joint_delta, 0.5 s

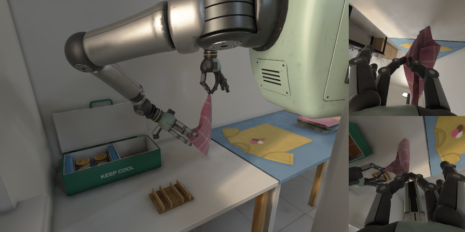R joints 119 -11 -124 75 -59 36 -97, 549 86 372, 0 -2 -100, 7 -100 2, 0, tips 0 -4 145, 23 78 145, 0 9 148, -23 78 145. L joints 76 63 -111 93 -30 39 -49, 478 216 198, -4 -80 -60, 99 2 -10, 0, tips 0 8 146, 23 -78 145, 0 -6 148, -23 -78 145. Torso joints 888. Base. Camera -312 401 573, 93 -15 -34, -17 -98 -3

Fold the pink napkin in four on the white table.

R429519501431445453711500t500517491i500501500m500471484r500500500 L641485479556350357589500t500481490i500500500m500527484r500500500 B500500500
